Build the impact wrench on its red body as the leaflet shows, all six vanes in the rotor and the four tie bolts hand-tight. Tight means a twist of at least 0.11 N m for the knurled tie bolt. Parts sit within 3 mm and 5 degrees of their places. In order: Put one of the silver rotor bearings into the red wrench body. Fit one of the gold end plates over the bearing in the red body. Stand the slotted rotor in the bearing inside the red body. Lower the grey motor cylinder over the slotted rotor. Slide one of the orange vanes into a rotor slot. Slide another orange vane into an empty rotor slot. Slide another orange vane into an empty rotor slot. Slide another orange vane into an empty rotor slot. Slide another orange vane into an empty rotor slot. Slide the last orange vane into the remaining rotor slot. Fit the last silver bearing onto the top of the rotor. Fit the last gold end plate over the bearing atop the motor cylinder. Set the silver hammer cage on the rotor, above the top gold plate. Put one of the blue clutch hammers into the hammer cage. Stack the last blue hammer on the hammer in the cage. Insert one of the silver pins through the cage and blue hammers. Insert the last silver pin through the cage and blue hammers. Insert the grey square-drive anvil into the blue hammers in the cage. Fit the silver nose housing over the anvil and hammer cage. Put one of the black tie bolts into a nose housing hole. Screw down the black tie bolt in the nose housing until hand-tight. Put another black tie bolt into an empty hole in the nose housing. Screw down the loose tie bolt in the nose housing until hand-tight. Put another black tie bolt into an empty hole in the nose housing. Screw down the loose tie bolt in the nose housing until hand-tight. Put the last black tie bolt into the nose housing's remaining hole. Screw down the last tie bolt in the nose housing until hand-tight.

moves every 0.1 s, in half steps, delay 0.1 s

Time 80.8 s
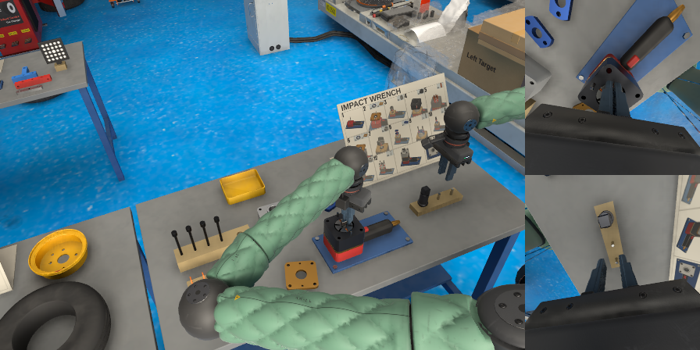C542 R621728489500600500464500593024e745671508 L541732452501600500578499437002e458686357

hold
L498498496500500500516
hold
hold
hold
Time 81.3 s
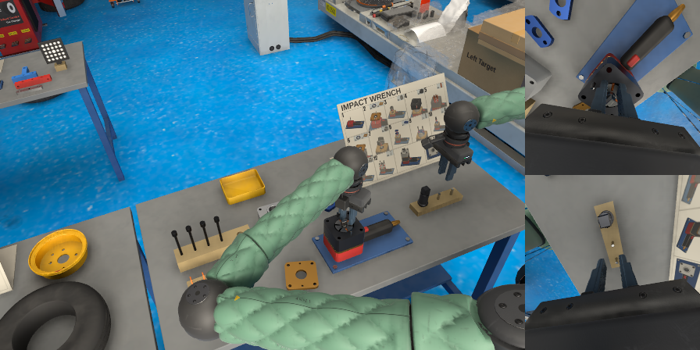C542 R621728489500600500464500593024e745671508 L541732452501600500578499437018e458686357

hold
hold
L501474497
L498450496500498500500
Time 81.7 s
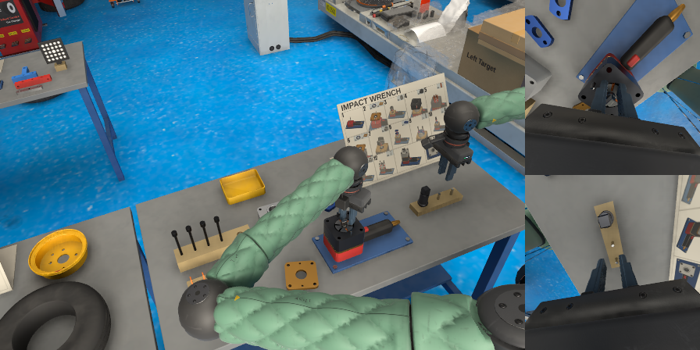C542 R621728489500600500464500593024e745671508 L541732452501600500578499437018e458686357

L491446495500496500500
L479456493500494500500
L450474484500486500500
L423488475500476500500
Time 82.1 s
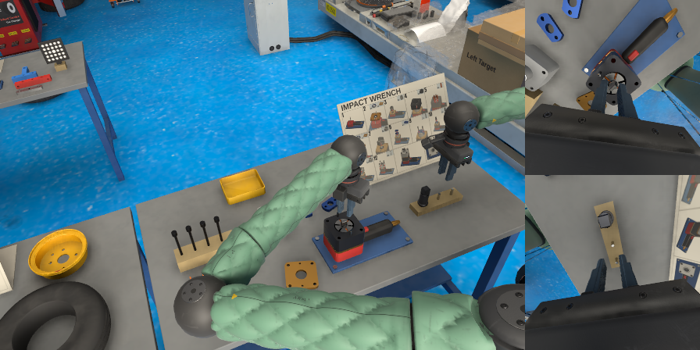C542 R621728489500600500464500593024e745671508 L538722451501600500580499440018e457681356

L402500467500470500500
L392510465500466500500e484492412
L393516467500466500500e488488419
L394516469501468502500
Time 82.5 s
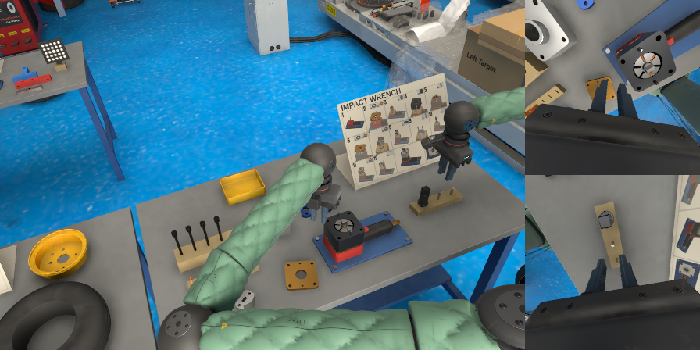C542 R620728489500600500464500593024e745670508 L517723445501600500592499460018e453679339

L396520468501468502500
L395522466500466500500
L395524466500466500500
L396524468499468503500
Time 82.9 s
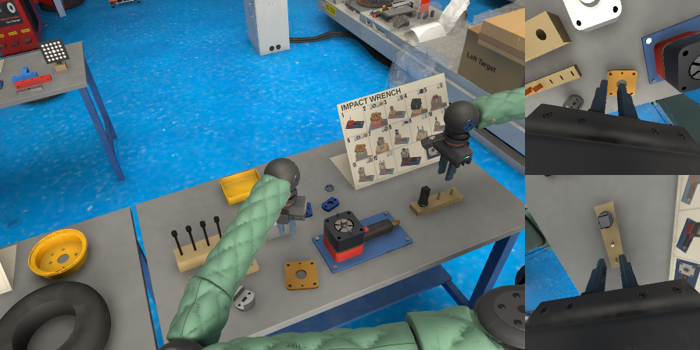C542 R620728489500600500464500593024e745671508 L495728438501600500599499483018e452677321

L397524470499468503500e502494453
L398526469500468500500e502494454
L395526466500468500500e503494461
L398526467501468502500
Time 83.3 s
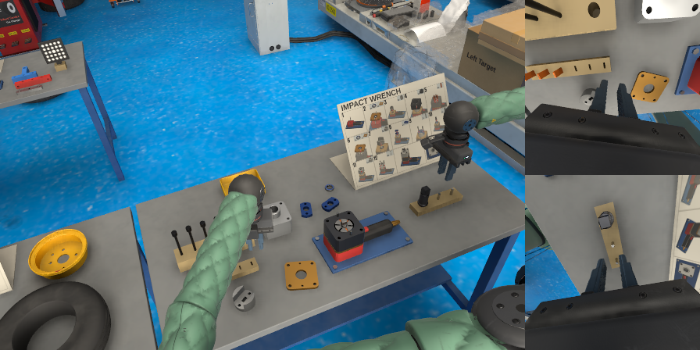C542 R620728489500600500464500593024e745670508 L472734432501600500600499507018e452676308

L397524470501466502500
L401526470501468502500
L419522475501474502500
L434516479501480502500
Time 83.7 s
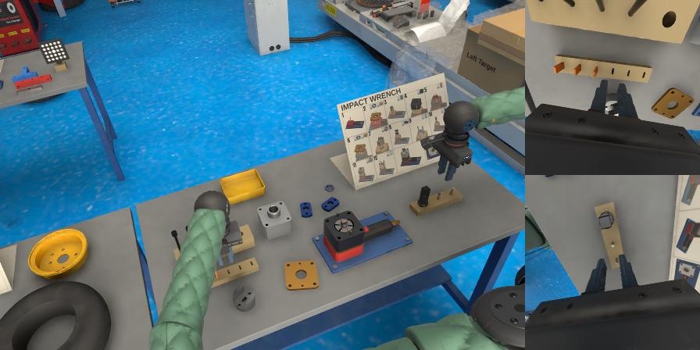C542 R620728489500600500464500593024e745671508 L451740425500600500596500530018e453675300

L465506488500488500500
hold
hold
L503496501
